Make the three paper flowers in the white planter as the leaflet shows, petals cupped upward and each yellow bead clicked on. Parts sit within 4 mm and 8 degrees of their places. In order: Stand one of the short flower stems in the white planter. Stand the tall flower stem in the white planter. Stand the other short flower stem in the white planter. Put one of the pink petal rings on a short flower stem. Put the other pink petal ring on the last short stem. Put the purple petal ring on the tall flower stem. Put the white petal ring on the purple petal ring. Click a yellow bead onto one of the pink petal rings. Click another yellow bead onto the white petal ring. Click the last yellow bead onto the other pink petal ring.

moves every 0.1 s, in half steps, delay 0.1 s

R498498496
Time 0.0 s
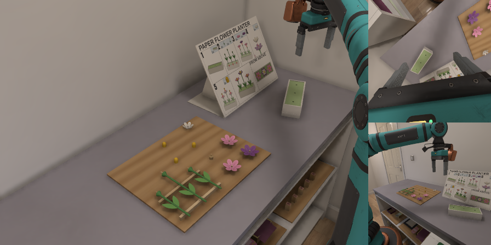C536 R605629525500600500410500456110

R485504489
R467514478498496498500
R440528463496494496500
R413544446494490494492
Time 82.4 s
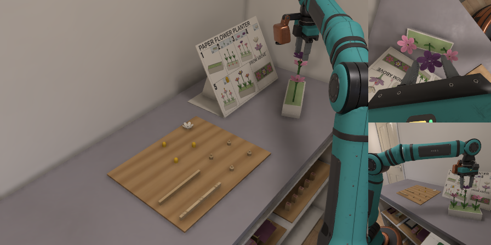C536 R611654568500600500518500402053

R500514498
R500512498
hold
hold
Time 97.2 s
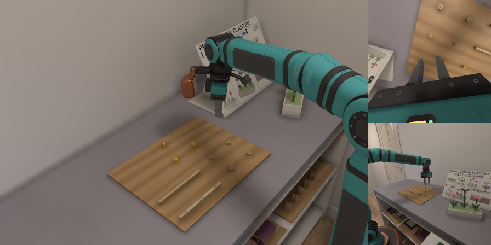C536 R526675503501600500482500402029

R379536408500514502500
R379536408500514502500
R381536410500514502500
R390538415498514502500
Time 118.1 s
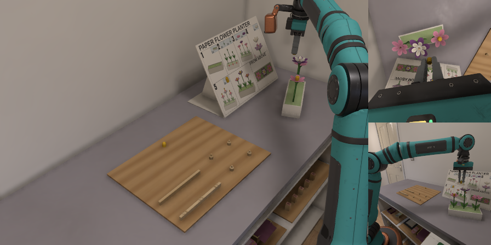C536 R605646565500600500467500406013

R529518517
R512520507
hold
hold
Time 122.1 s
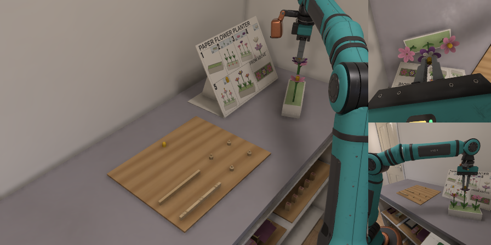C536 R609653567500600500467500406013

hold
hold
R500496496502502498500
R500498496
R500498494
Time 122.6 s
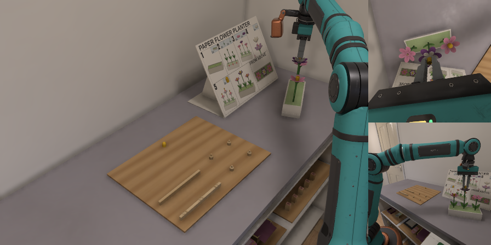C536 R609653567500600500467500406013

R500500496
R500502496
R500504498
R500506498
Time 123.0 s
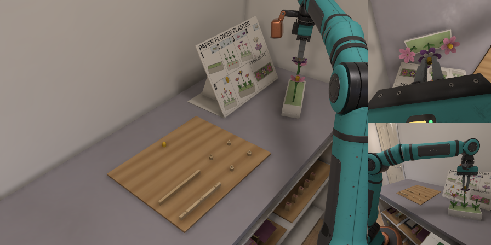C536 R610653567500600500466500406013

R498506498
R498508496
R498508496
R500508496
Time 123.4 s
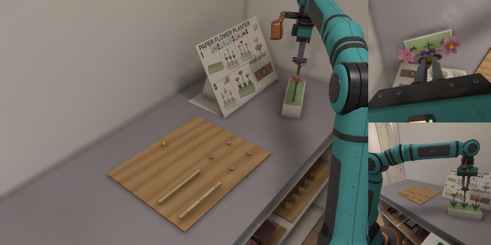C536 R609655567500600500466501406013

R500510498
R500508498
hold
R500498498
hold
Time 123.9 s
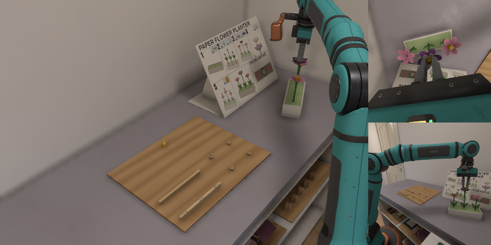C536 R610655567500600501466501406013

hold
hold
R498498496
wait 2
R502496498
R506494500
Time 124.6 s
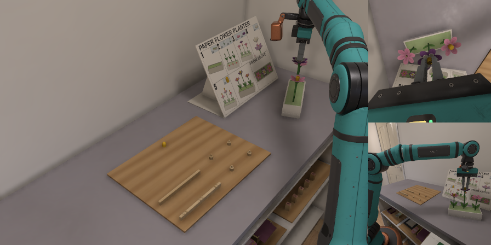C536 R610655567500600500466501406013

R508492500
R510490500
R508490500
hold
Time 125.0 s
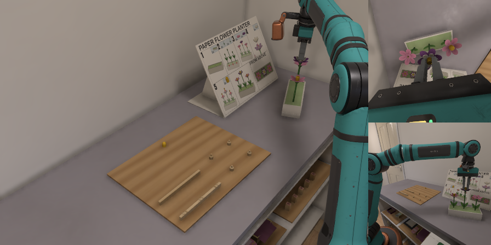C536 R611655567500600500466500406013

hold
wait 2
R498500498
R498502498
hold
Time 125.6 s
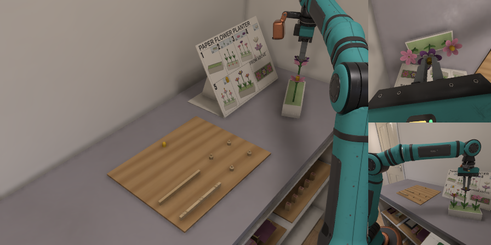C536 R611655567500600500466500406013

R498500498500500500510
R498498498500500500505
hold
hold
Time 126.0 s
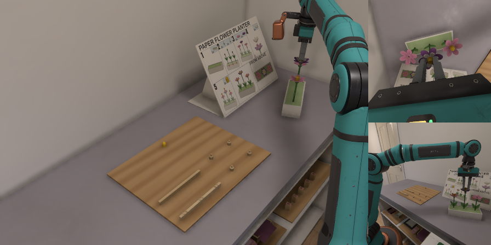C536 R611655567500600500466500406018

hold
R500490496
R498482496
R492462492
R477448487
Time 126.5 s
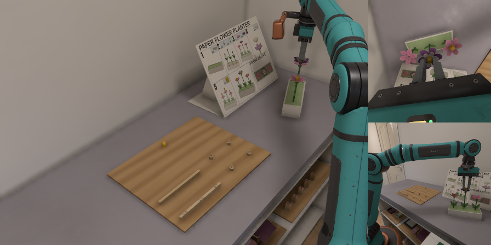C536 R611654567500600500466500406018

R444460469
R411484450
R385510438
R372526430
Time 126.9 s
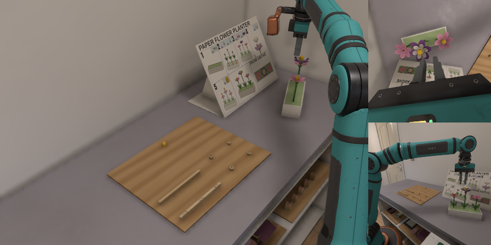C536 R600650562500600500466500406018

R368534428
R368538428500500500503
R366538428
R366538426
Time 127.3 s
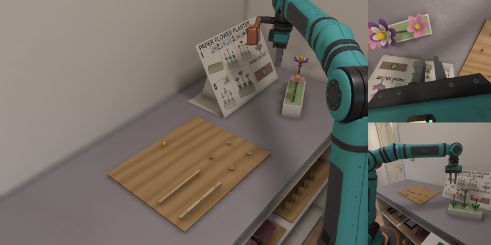C536 R581655551501600500466501406021

R364538427
R366538426500500502504
R366538428
R366538428
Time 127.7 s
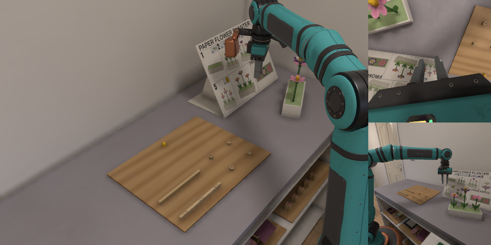C536 R563661542501600500466501406025

R364538429
R364538427500500502503
R366538426
R366540426
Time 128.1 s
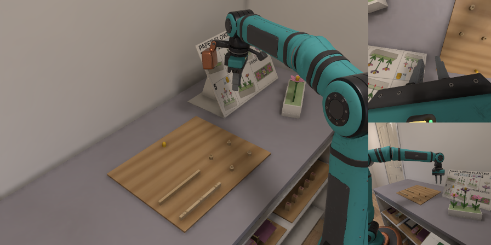C536 R543667531501600500466501406028

R366540428
R366538428
R366538428
R366538428
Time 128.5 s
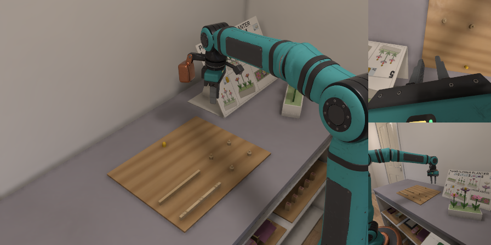C536 R520674519501600501466501406028

R366538428
R366540428
R366538428
R368540430
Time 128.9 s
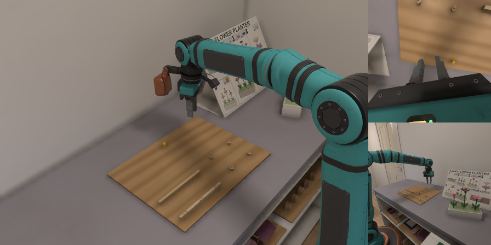C536 R503679510501600501466501406028

R379542436
R395546443
R424546460
R453544474
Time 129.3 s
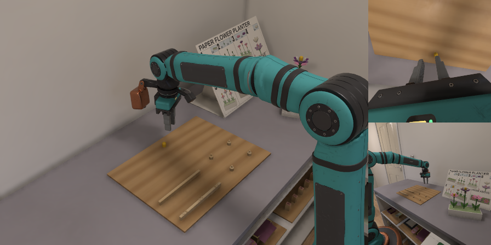C536 R483687499501600501466501406028

R477538487
R492526494
R498514498500498500500
hold
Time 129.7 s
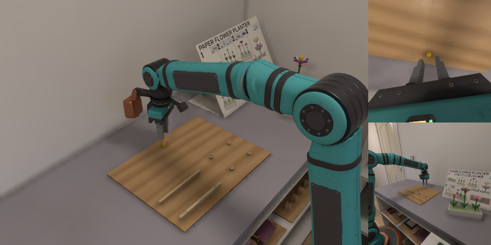C536 R480692498500600500466501406028

hold
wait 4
R506498500
hold
hold
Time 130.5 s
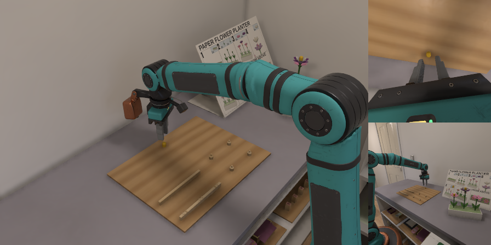C536 R480693498501600500467501406028

hold
hold
R502514502500502502500
R502532504
R502546504
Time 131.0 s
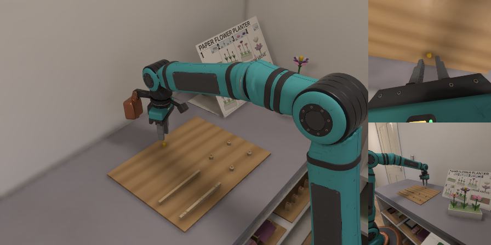C536 R481694498500600500467501406028

R502548502
R502538500
R504528500
hold
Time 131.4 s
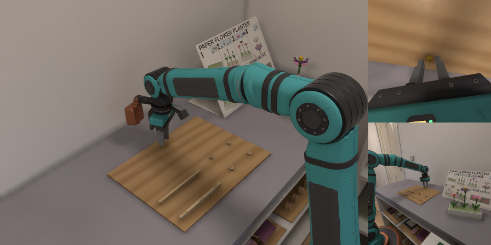C536 R481701498500600500466500406028

hold
hold
R502498500500500500472
hold
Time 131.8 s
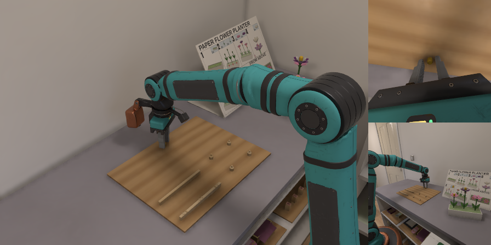C536 R481702499500600500466500406028

hold
hold
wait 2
R508474502
R518450509
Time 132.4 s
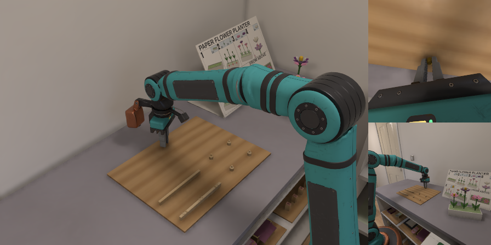C536 R481703499500600500466500406013

R549434528
R580432548
R607436563
R622440572
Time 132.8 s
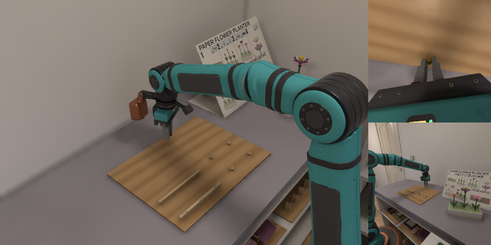C536 R488694503500600500466500406013

R626442576500500500500
R628446576
R628446578
R630446576
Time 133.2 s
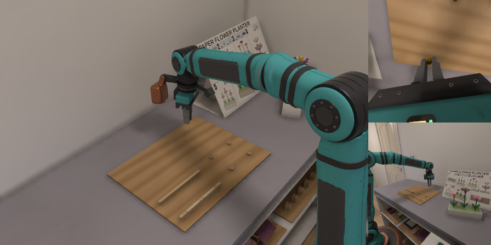C536 R506686515499600500466499406013

R630446576
R630444576
R628444576
R628446576
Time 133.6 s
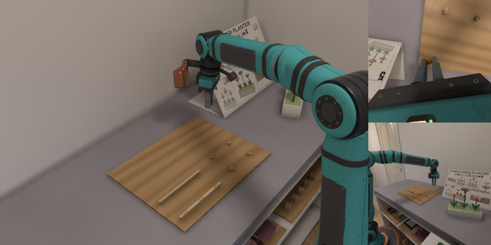C536 R523679525499600500466499406013

R628446576
R628446576
R628446576
R628446576
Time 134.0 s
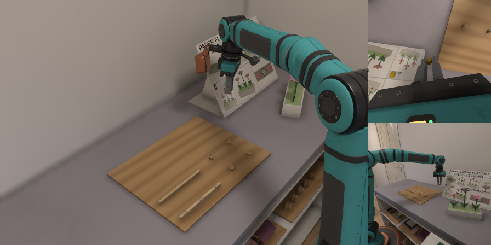C536 R542671537499600500466500406013

R626444576
R626446576
R626446576
R626446576
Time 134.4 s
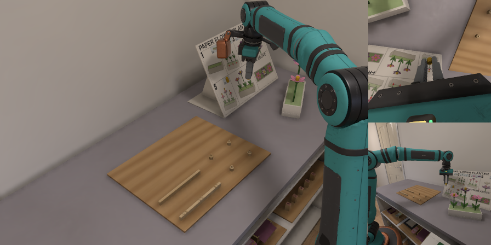C536 R561663549499600500466499406013

R626446576
R626444576
R626446574
R628446574
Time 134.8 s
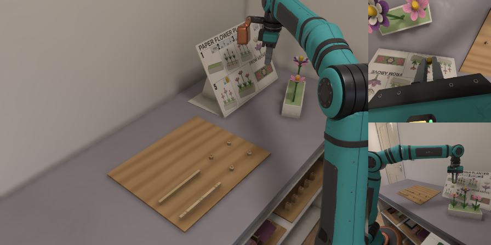C536 R582654563499600500466500406013

R626448574
R626454576
R624476574
R620506570
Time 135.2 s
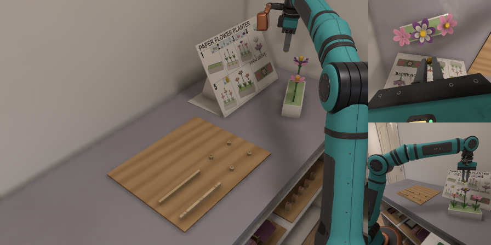C536 R601646575499600500466500406013

R597546555
R568574539
R537580520
R516568509
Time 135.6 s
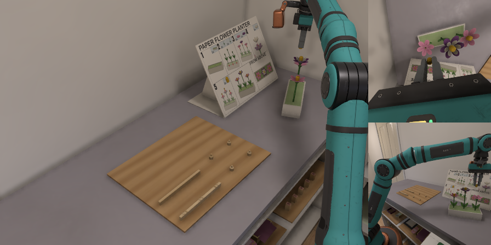C536 R615651583499600500466499406013

R506548502500500500500
R502530498
hold
hold
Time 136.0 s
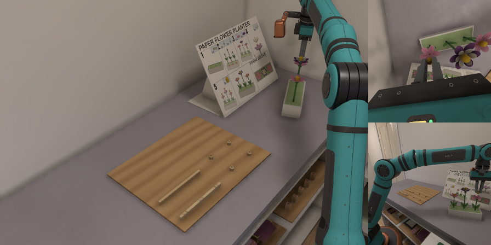C536 R617661585500600499466499406013

hold
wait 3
R498498496
R496498496
hold
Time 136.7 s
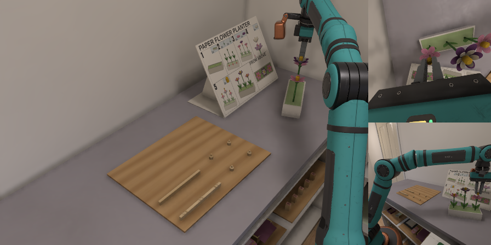C536 R617662584499600499466499406013

R496496496
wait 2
R500498496
R502502496
R504506496
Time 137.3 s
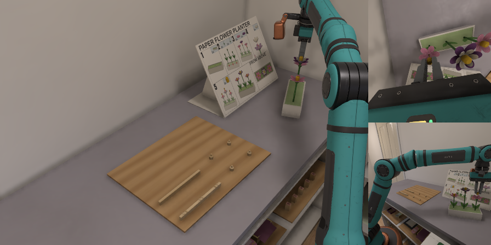C536 R617662584499600499466499406013

R504510496502498498500
R502512496
R500512498
R500512498
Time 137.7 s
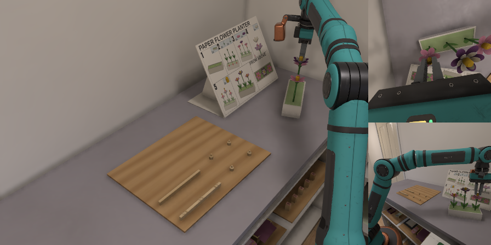C536 R617664584500600500467500406013

R500512498
R500510498
R498508496
R498508496
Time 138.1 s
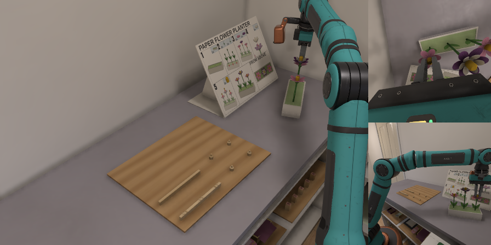C536 R617666584500600500467500406013

R498508498
R500510498
R500510498
R500508498
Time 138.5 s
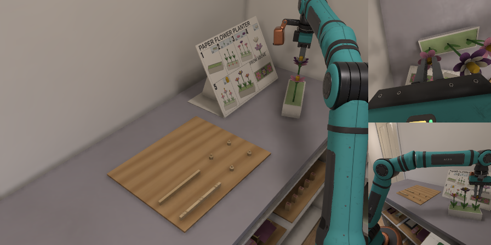C536 R617668584500600500467500406013

hold
hold
R500498498
hold
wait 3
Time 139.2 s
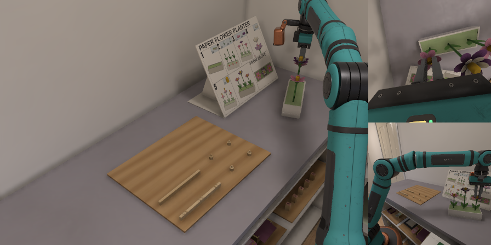C536 R617668584500600500467500406013

hold
R500494496
R500490496
hold
R500490496
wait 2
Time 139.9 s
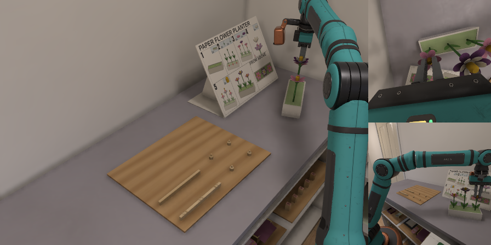C536 R617667584500600500467500406013

hold
R498498496
R498502498
hold
R498500498500500500510
R498498498500500500505
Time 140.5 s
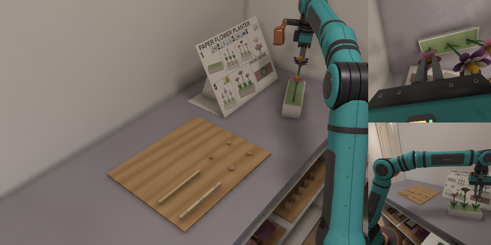C536 R617667584500600500467500406023

hold
R500490496
R500482496
R500462496
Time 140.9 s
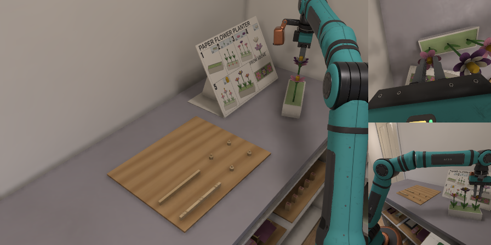C536 R617667584500600500467500406018

R498442496
R496416490
R493396478
R484386457
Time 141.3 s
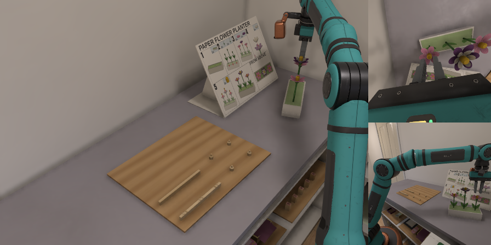C536 R617657583500600500467500406018

R477388435500500500513
R472402427
R474418429500502500540
R479438443500502500540
